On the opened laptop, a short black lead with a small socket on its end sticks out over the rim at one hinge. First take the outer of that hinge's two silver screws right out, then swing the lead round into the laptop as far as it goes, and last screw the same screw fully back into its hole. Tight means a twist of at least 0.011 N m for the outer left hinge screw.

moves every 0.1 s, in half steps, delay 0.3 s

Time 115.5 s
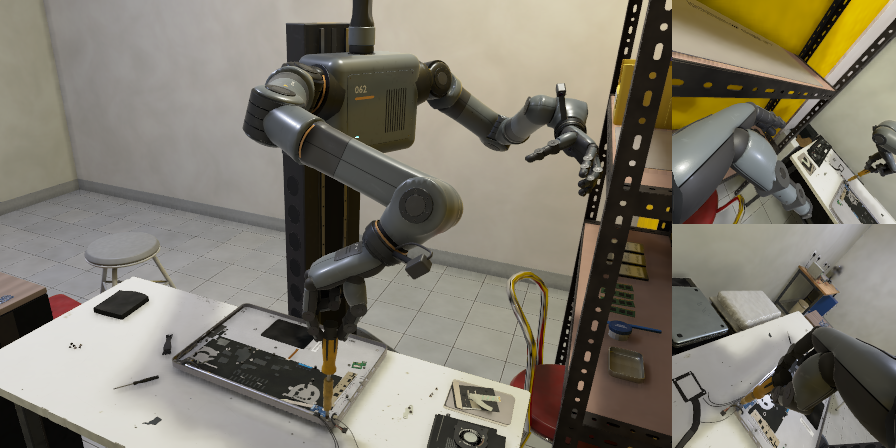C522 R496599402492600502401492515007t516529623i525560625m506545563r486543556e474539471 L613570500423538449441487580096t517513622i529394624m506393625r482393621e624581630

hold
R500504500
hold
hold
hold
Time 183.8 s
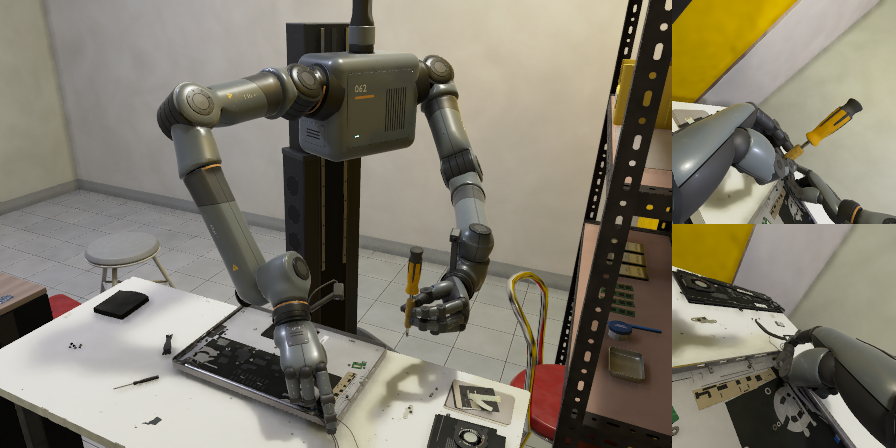C522 R490640408512596474513472405000t535577595i530612620m506540565r487537560e434541487 L532613435409500459459500591009t517467624i525441624m506442624r486457557e581590560

Ri499493503
Ri499492503
hold
hold
hold
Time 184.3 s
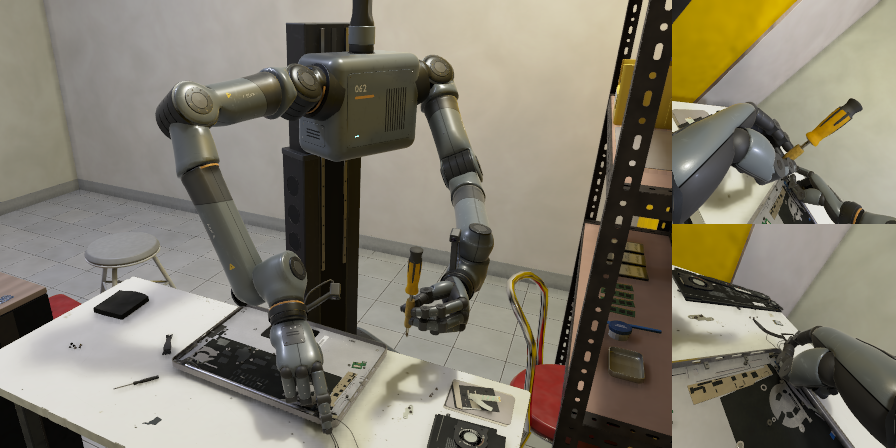C522 R489640408512596473513472405000t535577595i530612620m506540565r487537560e433541488 L532613435409500459459500591009t517467624i525441624m506442624r486457557e581590560

R494514502i499492502
R493514505i499493502
R489514506i499492502
R486512509
R481512513
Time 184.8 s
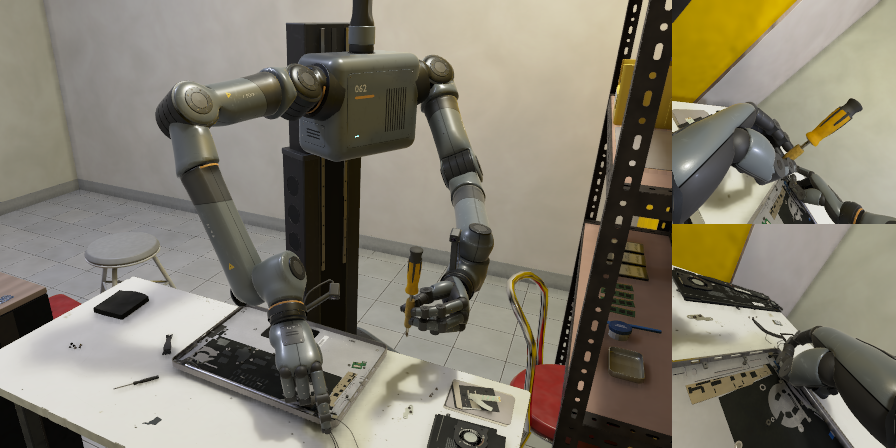C522 R489640408512596473513472405000t535577595i530611620m506540565r487537560e433541488 L532613435409500459459500591009t517467624i525441624m506442624r486457557e581590560

R480514516i499491503
R483512519
R484512521
R486514520
R488512519 Li500506499m500510495
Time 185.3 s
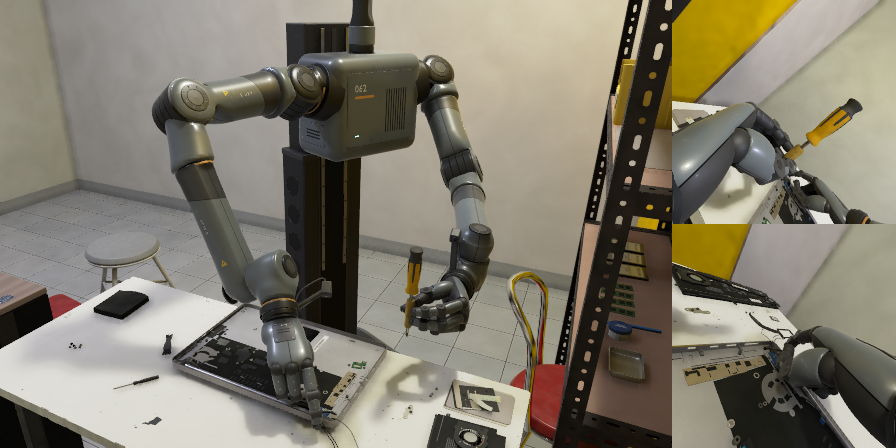C522 R485640410511596473513472405000t535577595i530611620m506540565r487537560e431540489 L532613435409500459459500591009t517467624i525441624m506442624r486457557e581590560

R493512515i499489504
R495514510
R494514508
R496514508
hold
